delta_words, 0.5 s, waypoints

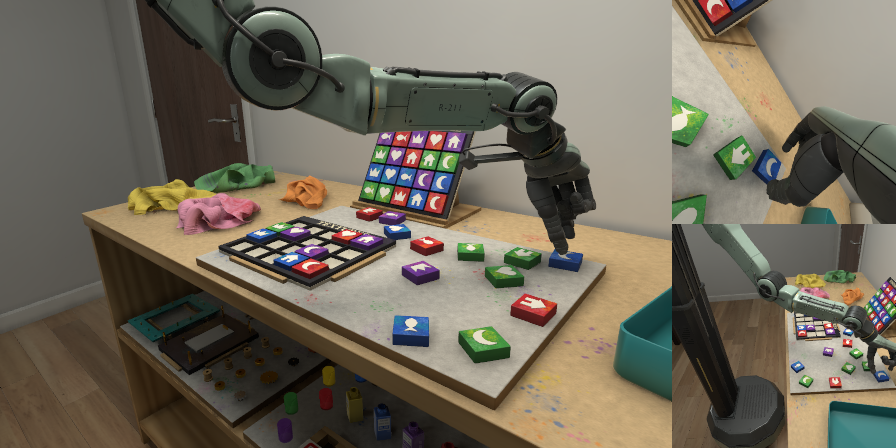R 365 278 688, 27 94 -19, 58 0 82, 33, tips 19 20 149, 20 93 150, 8 53 90, -13 49 79. Base. Camera 348, -2 33 94, 100 5 0

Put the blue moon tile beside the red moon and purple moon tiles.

R right 4 tipaway 0 open 1t500500500i500500500m500500500r500500500 B500500500
